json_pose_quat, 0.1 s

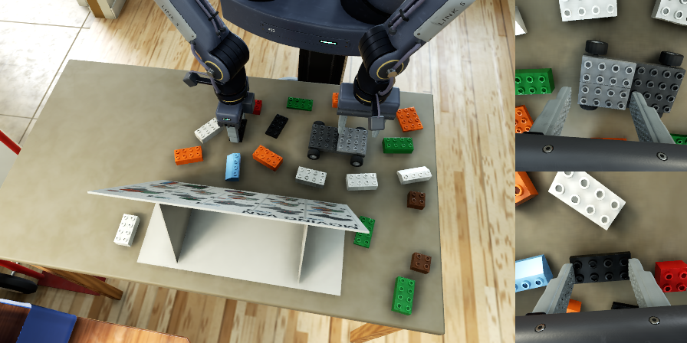R 402 -90 36, 0 0 -100, -99 -16 0, 57. L 356 180 80, 0 0 -100, 18 -98 0, 62. Base. Camera 853 164 773, -42 -20 -88, -34 94 -5
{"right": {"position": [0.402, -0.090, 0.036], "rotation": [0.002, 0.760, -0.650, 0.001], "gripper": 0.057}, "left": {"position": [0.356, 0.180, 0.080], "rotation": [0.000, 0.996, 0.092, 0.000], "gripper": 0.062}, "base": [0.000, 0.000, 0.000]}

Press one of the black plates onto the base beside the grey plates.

{"right": {"position": [0.399, -0.068, 0.053], "rotation": [0.003, 0.760, -0.650, 0.001], "gripper": 0.045}, "left": {"position": [0.400, 0.203, 0.102], "rotation": [0.000, 0.984, 0.178, 0.000]}}
